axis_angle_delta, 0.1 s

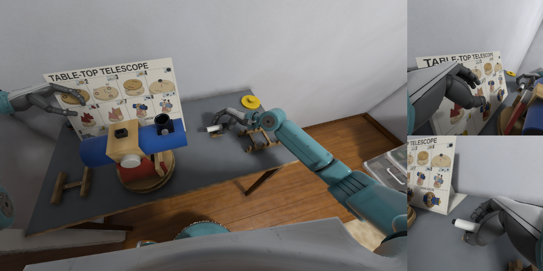R 537 -115 51, -7 67 -74, 99 14 4, 40, tips 15 19 124, 24 74 125, 6 75 125. L 558 352 210, -17 -78 -60, -95 30 -12, 30, tips 15 -24 124, 24 -69 125, 6 -69 125. Base. Camera 171 -9 549, 55 -7 -83, -13 -99 0

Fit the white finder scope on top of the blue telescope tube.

right position: 0.0 0.0 0.0; gripper: 3.3; thumb: 0.0 0.5 0.0; index: 0.0 -0.4 0.0; middle: 0.0 -0.4 0.0
left position: 0.0 0.0 0.0; gripper: 3.1; thumb: 0.0 0.0 0.0; index: 0.0 0.0 0.0; middle: 0.0 0.0 0.0
base: 0.0 0.0 0.0
